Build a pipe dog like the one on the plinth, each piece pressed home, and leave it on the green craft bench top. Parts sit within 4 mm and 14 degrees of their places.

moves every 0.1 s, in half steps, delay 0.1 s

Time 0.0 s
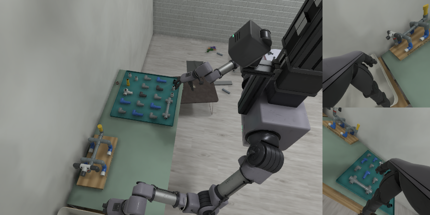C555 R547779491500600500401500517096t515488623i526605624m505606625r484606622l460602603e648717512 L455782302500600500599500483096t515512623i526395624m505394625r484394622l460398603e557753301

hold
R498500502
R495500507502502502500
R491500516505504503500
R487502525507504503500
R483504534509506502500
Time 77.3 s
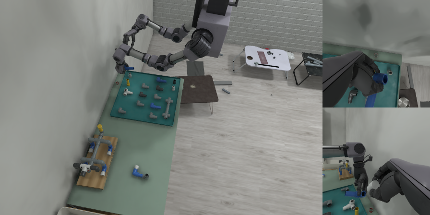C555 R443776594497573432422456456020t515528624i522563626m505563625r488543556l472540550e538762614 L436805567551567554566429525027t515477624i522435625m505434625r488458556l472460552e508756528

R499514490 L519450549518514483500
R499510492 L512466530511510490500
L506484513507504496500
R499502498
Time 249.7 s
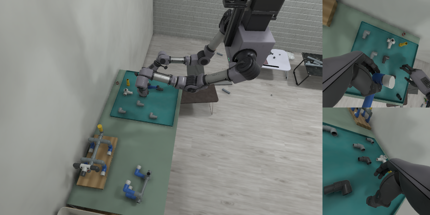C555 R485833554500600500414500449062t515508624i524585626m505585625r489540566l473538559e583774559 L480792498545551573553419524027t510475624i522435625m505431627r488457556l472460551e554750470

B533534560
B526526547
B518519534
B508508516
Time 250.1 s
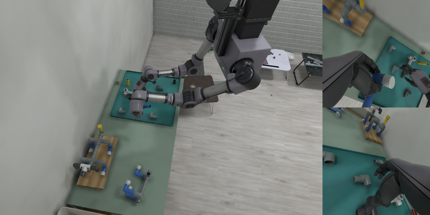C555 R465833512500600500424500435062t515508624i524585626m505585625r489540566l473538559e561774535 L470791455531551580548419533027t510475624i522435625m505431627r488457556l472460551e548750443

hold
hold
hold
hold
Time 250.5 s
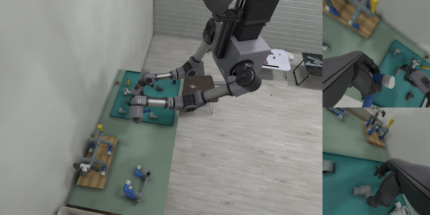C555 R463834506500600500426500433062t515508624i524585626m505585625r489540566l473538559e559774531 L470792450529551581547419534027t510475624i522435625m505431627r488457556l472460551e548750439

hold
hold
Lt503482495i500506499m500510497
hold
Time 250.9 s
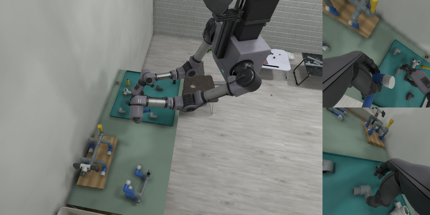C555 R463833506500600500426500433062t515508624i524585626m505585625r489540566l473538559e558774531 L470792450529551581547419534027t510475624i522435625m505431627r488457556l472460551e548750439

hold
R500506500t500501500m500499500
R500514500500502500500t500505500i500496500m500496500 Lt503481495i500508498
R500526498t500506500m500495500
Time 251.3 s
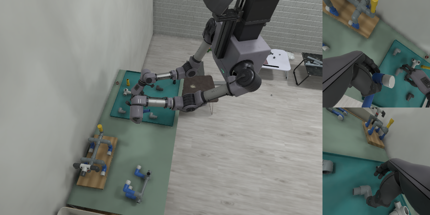C555 R463834506500600500426500433062t515508624i524585626m505585625r489540566l473538559e558774531 L470792450529551581547419534027t511474623i522434626m505431627r488457556l472460551e548750439

R500534498500504500500i500496500m500495500
R500540498t500504500i500495500m500495500
R500542500t500504500i500495500m500495500
R500536500t500504500i500495500m500495500
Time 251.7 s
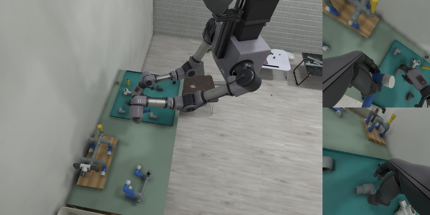C555 R463841505501600500425500434051t515514624i524581626m505579625r489540566l473538559e557774531 L470792450529551581547419534026t511474623i522434626m505431627r488457556l472460551e548750439

R500526500500502502500t500504500i499495500m500495500
R502516500t500504500i499494500m500495500
R502508500t500504500i499494500m500495500
Rt500504500i499494500m500495500
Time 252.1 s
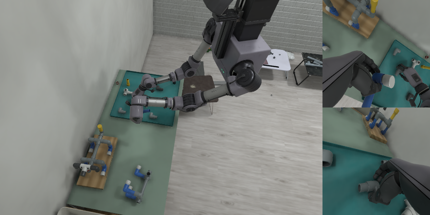C555 R463847506500600500424500435040t515519624i523574626m505573625r489540566l473538559e556773530 L470792450529551581547419534026t511474623i522434626m505431627r488457556l472460551e548750439

Rt500504500i499494500m500495500
Rt500504500i499494500m500495500 L501500504502504502500
Rt500499500i499494500m500499500 L504500509505510505500
Rt500501500i500498500m500499500 L509502516510518510500
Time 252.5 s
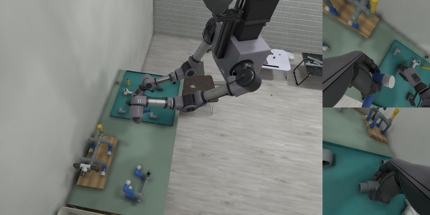C555 R463847506500600500424500435031t515522625i522567626m505568626r489540566l473538559e556773530 L470792450530551581548419533026t511474623i522434626m505431627r488457556l472460551e548750439

Rt501509498i500496498m500496498r500500499 L514502523515526517500
R500492500t502518496i500494498m500492497r500500497l500500497 L519502530522534524500
R500480500 L522500535525540529500
R498462498t501515497i499493499r500500497 L522498535526542533500
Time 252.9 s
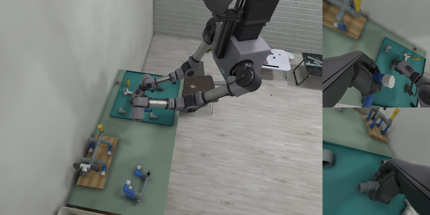C555 R463846506500600500424500435028t515523624i522565625m505567625r489540564l473538558e557774531 L474792456541545579565425510026t511474623i522434626m505431627r488457556l472460551e551753438

R499448496498500498500t501515497i499492498r500500497l500500498 L524496537528542538500
R502438490494502497500l500500498 L524496533529540540500
R507438483487506494500m500492497r500500497l500500498 L524492533529538542500
R511450472480512488500t501517496i499492497m500491497r500501497l500501498 L525490529529534544500
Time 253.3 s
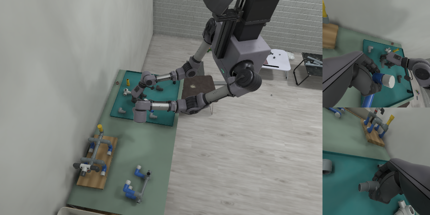C555 R463836505501600498424499435028t515523624i522565626m505567625r489540561l473538555e559774530 L479791462551543574580444478026t511474623i522434626m505431627r488457556l472460551e554756438

R513464462473514483500t501519495i499491497m500490497l500501498 L523490529528532546500
R515474452465516479500t501520495i499490497r500501498l500501498 L524490527528530548500
R518482446460520476500r500501498l500501498 L522488524527528550500
R518484446458520474500m500490496 L522486522527524552500
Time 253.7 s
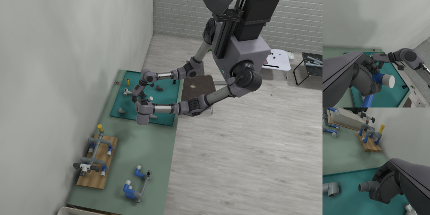C555 R467827496511597478417497444027t515523624i522565625m505567625r488541558l473539553e560775530 L484789468553547570584481449026t511474623i522434626m505431627r488457556l472460551e558759438

R518482444456520472500t502520495r500501499l500501499 L520484522529522554500
R518478448459518470500 L520484522529518554500
R518476448459518470500 L519482520527516554500
R517472452461516468500 L519480518527514554500
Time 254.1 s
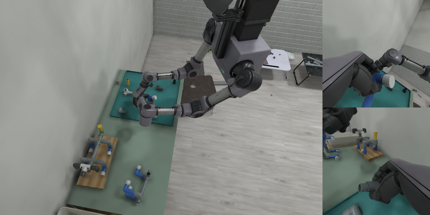C555 R472822482526579444409501459027t514523624i522564625m505567625r488542556l472540551e561775530 L489785474543553573571529436026t511474623i522434626m505431627r488457556l472460551e563764437

R517468454461514468500 L519478518529510554500
R514464458459514466500 L517476515528506556500
R515464460460514464500 L518474513528504556500
R511460461462512464500 L516472511528502556500
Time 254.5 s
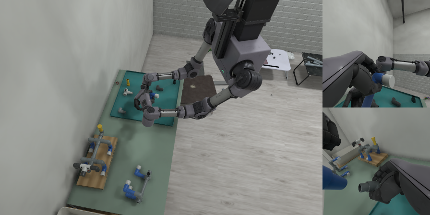C555 R475815472534556424406511467027t514523624i522564625m505567625r488542556l472540551e561775530 L492781478529553580550563440026t511474623i522434626m505431627r488457556l472460551e567766437

R509454461462510464500 L516470511528498556500
R505448464460508464500 L515468509528494556500
R504444466461506466500 L515466507531492554500
R500436467461504466500 L516464503531490554500
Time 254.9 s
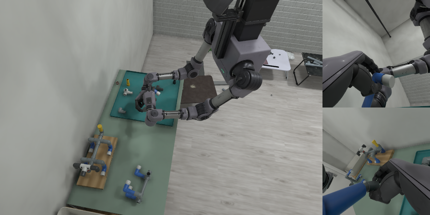C555 R478802462538517409410529468027t514523624i522564625m505567625r488542556l472540551e561775529 L495773480504541591514590459026t511474623i522434626m505431627r488457556l472460551e572770437

R498432469460502464500 L516460501531486554500
R495430473460500464500 L515458497529482552500
R496428477462498464500 L515458495529480552500
R496426479462496463500 L518456491531478551500
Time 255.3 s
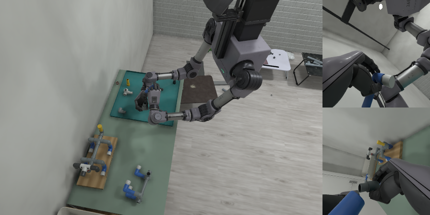C555 R477786456536480409419541459027t514523624i522564625m505567625r488542556l472540551e560774528 L497763481481517597479595479026t511474623i522434626m505431627r488457556l472460551e578772436

R495428483462494463500 L516454489531476551500
R496428487462492464500 L517454485532474549500
R496428491462490464500 L518452481532472545500
R495428493462488464500 L517454477531470540500
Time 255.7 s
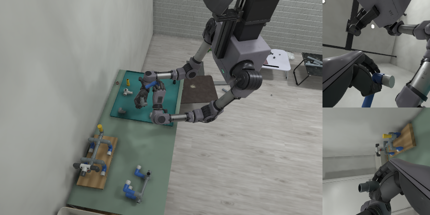C555 R476769453530447421434548443027t514523624i522564625m505567625r488542556l472540551e558773527 L500752477462485591448585492026t511474623i522434626m505431627r488457556l472460551e583774436

R497430495462486464500 L515458472530468538500
R496434499466484465500t503521494i499491497r500501499 L507466471525472531500
R496436501467484468500 L499474473520478524500
R495446503472486475500 L490484478514486515500
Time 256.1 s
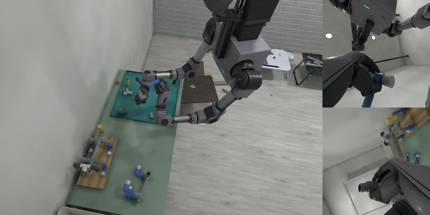C555 R475755453521424439452546426027t515523624i522564625m505567625r488542556l472540551e557773526 L502744472452459577430572494026t511474623i522434626m505431627r488457556l472460551e585775435

R497456506475486479500 L487492481508492510500
R499472504484490485500 L488498488
R497482504490494490500 L491500494
R500492502
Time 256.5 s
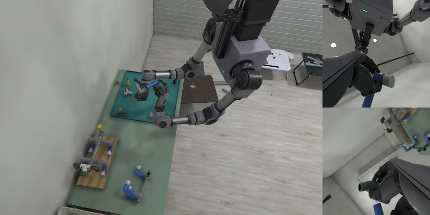C555 R474745454512412455466539414027t515524624i522565625m505567625r488543555l472540551e556772525 L500741467450450571425566494026t511474623i522434626m505431627r488457556l472460551e583775433

R500498500 L498500500
hold
hold
L496498501503500496500
L494496501506500491500
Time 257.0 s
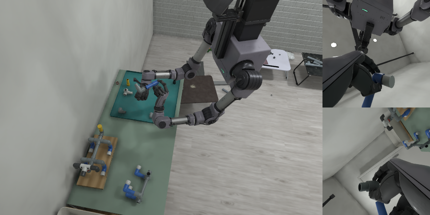C555 R474744454511410457468538413027t515524624i522565625m505567625r488543555l472540551e556772525 L499741467450450571425566494026t511474623i522434626m505431627r488457556l472460551e582774433

L488496498506498489500
L483496495506498489500
L479498490
Rt501520495 L482502489
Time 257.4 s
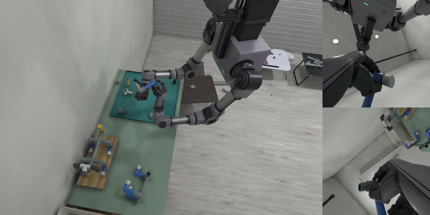C555 R474744454511410457468538413027t515524624i522565625m505567625r488543555l472540551e556772525 L496740466446451568431572497026t511474623i522434626m505431627r488457556l472460551e582774433

L485504491500500498500
L491502494
hold
hold
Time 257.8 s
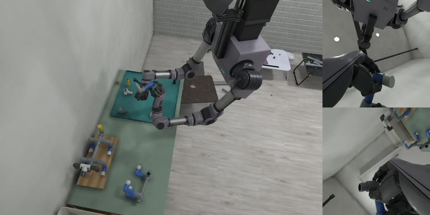C555 R474744454511410457468538413027t515524624i522565625m505567625r488543555l472540551e556772525 L493741465445451568431573497026t511474623i522434626m505431627r488457556l472460551e580773432

hold
R504498503t503532488i499483494m500483493r500499501 L496500499t505467486i499515495m500518493r500500501l500500501
R506498503t506547476i498475490m500475488 L494500497t508453474i498523491m500527488
R507498505t506549473i498473488m500473486r500500501 L492500497t509452472i498526490m500529487
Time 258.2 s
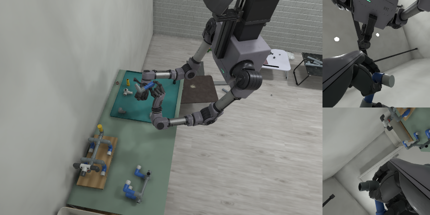C555 R474744455511410457468538413026t515525624i522565625m505568625r488543556l472540551e556772525 L493741464446451568431573497025t511472623i522433626m505430627r488457556l472460551e580773431

R507498505t506548474i498472488 L493502495i498528489m500530486
Rt505546475i498471487m500471485r500501500 Li498529488m500532484r500500499l500500499
R506500503i497470487 Lt508457474m500533484
Rr500500499
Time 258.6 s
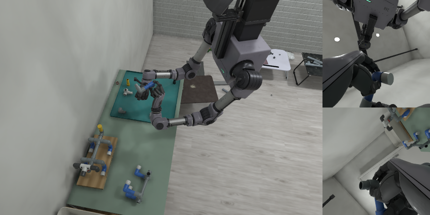C555 R474743455511410457467538413025t515528623i522567625m505569626r488543556l472540551e557772525 L493741464446451569431572497024t512469622i522431626m505428628r488457556l472460551e579773431

hold
hold
R508498503 L491502494
R509498506 L489502494
R513496508t506546474i498470488m500471486 L485502491t509459477i497532487m500535482
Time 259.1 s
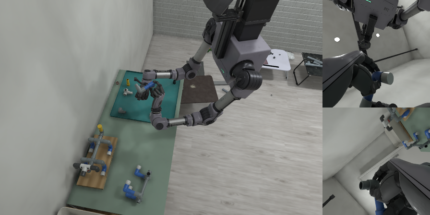C555 R475743455510411457467538414025t516529623i522567626m505570626r488543556l472540551e557773525 L493741464446451569431572497024t512468621i522430626m505427629r488457556l472460551e578773431

R516496511 L482502489
R519496510 L482504489
R519496508 L482504489
hold
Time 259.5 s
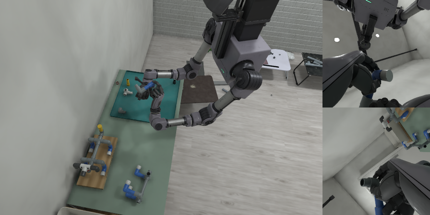C555 R476744456509411456467539414024t517535622i523574627m505575628r488543555l472540551e559773525 L491741463447451569430572497024t514464621i523426627m505424629r488457556l472460551e577772430

Rt504538476i497463486m500465483
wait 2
R509496506 L489502494
R506496503 L493502495
R500498498 L500500500
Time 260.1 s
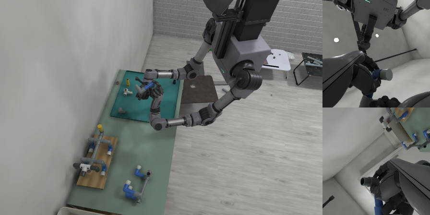C555 R475744456510411456467539414024t518535622i523574627m505575628r488543555l472540551e559773525 L491741463446451569430572496024t514464621i523426627m505424629r488457556l472460551e577772430

R495498495 L506498503
R493500495 L508498503
R494502497t505542475i497469488m500470486 L508498503t510460477i497531488m500535482
R496502497
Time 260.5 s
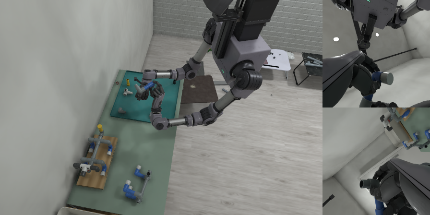C555 R474743455511411456467538414024t516530623i522568626m505570626r488543555l472540551e557772525 L492741464445452568431573496024t511469622i522432626m505428628r488457556l472460551e579773431

Rt507546474i498473489m500473487 Lt511456475i498526489m500531484
hold
hold
R500500500t503526490i499486496m500486495 Lt511460480i498522492m500527487
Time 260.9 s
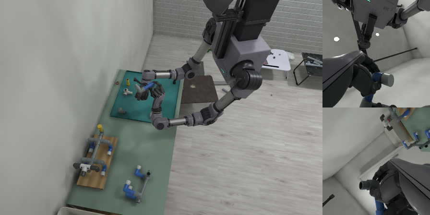C555 R474744455511411457468538413025t515528623i522567626m505569626r488543555l472540551e556772525 L493741464445452568432573497024t511471622i522434626m505430628r488457556l472460551e579773431

Rt499500500i500499500m500499500 Lt510466486i498518494m500523490
R500500500t500499500i500501500m500501500 L500500502t509473490i499515496m500520492
R500500500 Lt509476492i499513496m500518493
R499506504t500501500i500501500m500501500 L498500500t508478493i499512497m500516494
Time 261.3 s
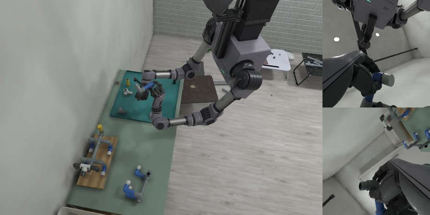C555 R474744455511410457468538413029t515525624i522568626m505571626r488543555l472540551e556772525 L493741464445451568431573497025t512472623i522433626m505430628r488457556l472460551e579773431

R499516508i500501500m500501500 Lt507480494i499511497m500515495
R498524512t500497500i500505500m500504500r500500501 Lt506481494i499510497m500513495
R497528514t500492500i501508499m500508499r500498505l500499504 L502496500496502501500t503481494m500512496
R497530514t500488500i501510499m500509499r500497506 L508490501487506502500t501482494m500511496
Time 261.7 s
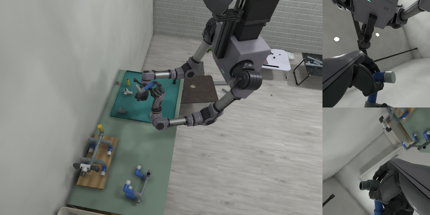C555 R474748457511410457468538413035t515523624i523571626m505574626r488543556l472540551e555772526 L493741464445452568431573497026t518473623i522433626m505432627r488457556l472460551e579773431

R496526511t500486500i501510500m500509499r500497507l500499504 L514484503477512502500t499485496i499508498m500509497
R496518509t500489500i501510500m500509499r500499506l500499504 L520482502465514502500t498488497i499507498m500507498
R499508504t500491500i501510500m500510500l500499504 L525478498455516502500m500508498
Rt500493500i501508500m500509500l500499503 L530476493447514498500t499488497m500507498
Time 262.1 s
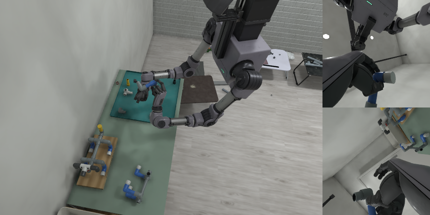C555 R473752459511410457468538413061t515509624i524584625m505585625r489540564l473538557e554772529 L497738465452467581430570488027t517474623i522433626m505432627r488457556l472460551e579773428

Rm500505500r500500501 L530476491442510495500m500508498
R500500500m500501500 L533476488436504492500t500485496m500508497
L530478481439496491500t500483495i500507498m500509497
L527478476441488489500t500482495i500508498
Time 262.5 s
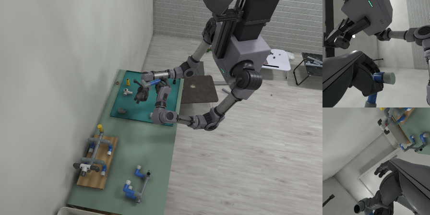C555 R473752459511410457468538413073t515503624i524590625m505592625r489540566l473538559e554772529 L503735463456507590432562462027t516474623i522433626m505432627r488457556l472460551e580772420

L524478472444480486500
L508482467457472482500
L489490461468466478500
Rl500500501 L466504455481462470500
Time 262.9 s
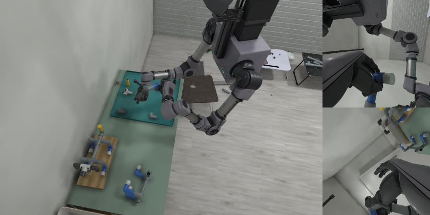C555 R473753459511410457468538413073t515503624i524590625m505591625r489540566l473538559e554772529 L506732455445548568452549427027t515474623i522433625m505431627r488457556l472460551e580770410

L448518450490458466500
L433534445499454461500
L423546441506452458500
L422554437508452459500
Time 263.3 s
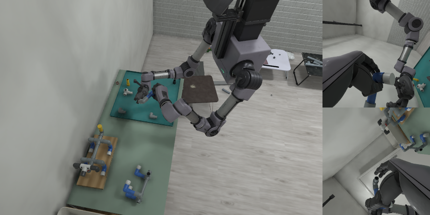C555 R473752459511410457468538413073t515503624i524590625m505591625r489540566l473538560e554772529 L492739442442566548493555417027t515474623i522433625m505431627r488457556l472460551e578769409

L427558434508452459500
L433562433507450461500
L439564432507450461500
L444568427507448461500
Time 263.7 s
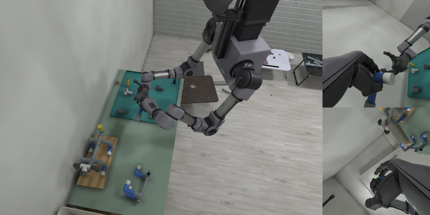C555 R473752459511410457468538413073t515503624i524590625m505591625r489540566l473538560e554772529 L478753427450580533539555426027t514474623i522433625m505431627r488457556l472460551e576768410

L449570425507448465500
L457572423506446467500
L462576422506444467500
L470576419504444468500
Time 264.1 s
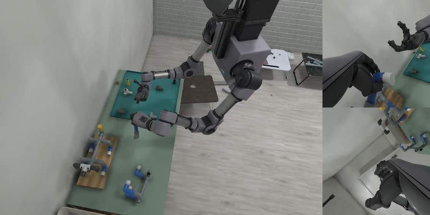C555 R473752459511410457468538413073t515503624i524590625m505591625r489540566l473538560e554772529 L470766411460589522572545448027t514474623i522433625m505431627r488457556l472460551e574767411

L476578418502444470500
L483576417499442471500t501483495i500507499
L489576419497442473500
L495576416495440475500
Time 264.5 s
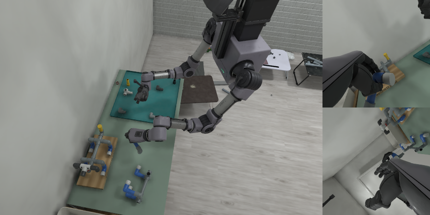C555 R473752459511410457468538413073t515503624i524590625m505591625r489540566l473538560e554772529 L466782393474596510595527485027t514474623i522433626m505431627r488457556l472460551e572766412

L501574415492440478500
L505570420487444481500
L507566430484450485500
L507560448485462491500
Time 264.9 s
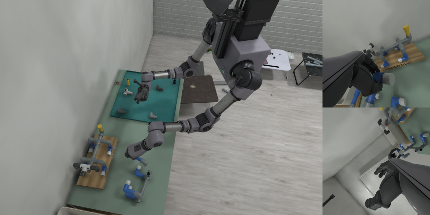C555 R473752459511410457468538413073t515503624i524590625m505591625r489540566l473538560e554772529 L467797374488599497596512525027t514474623i522433626m505431627r488457556l472460551e569765414

L506556467489472494500
L506548481492484497500
L501538492494492497500
L502528498
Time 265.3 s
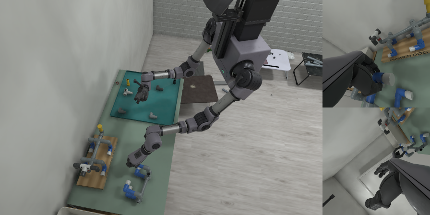C555 R473752459511410457468538413073t515503624i524590625m505591625r489540566l473538560e554772529 L468808367494599488590511541027t514474623i522433626m505431627r488457556l472460551e567764416

L500518500
hold
hold
hold
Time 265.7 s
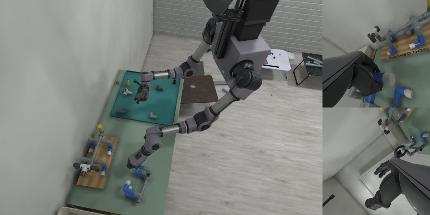C555 R473752459511410457468538413073t515503624i524590625m505591625r489540566l473538560e554772529 L468810367494599487590511541027t514474623i522433626m505431627r488457556l472460551e567764416

L500504500500502498500
L500508498501506496500
L501514496501510494500
L501518496501510492500
L502522498
